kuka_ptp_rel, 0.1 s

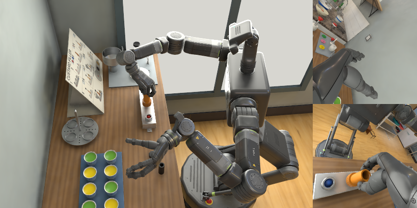R joints 100 6 -83 51 125 -110 -103, 488 -5 127, 0 1 -100, -93 37 1, 30, tips 15 22 124, 24 67 126, 7 68 125, -10 40 66, -21 39 60. L joints 4 91 29 119 18 -81 159, 476 559 400, 98 19 2, 19 -98 3, 96, tips 15 12 123, 21 -106 124, 4 -106 125, -13 -107 122, -28 -104 102. Torso joints 227. Base. Camera 342 1149 1302, 6 -68 -73, -99 -10 1

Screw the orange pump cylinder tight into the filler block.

R: PTP_REL {A1 0.01, A2 -0.11, A3 0.00, A4 -0.22, A5 -0.03, A6 -0.07, A7 -0.09}
R: GRIP(15.0)
R: SET_thumb({thumb_x 0.5, thumb_y 8.4, thumb_z -0.8})
R: SET_index({index_x 0.1, index_y -3.6, index_z 0.2})
R: SET_middle({middle_x 0.0, middle_y 2.4, middle_z -0.8})
L: PTP_REL {A1 -0.03, A2 0.04, A3 -0.02, A4 -0.03, A5 0.01, A6 0.02, A7 0.05}
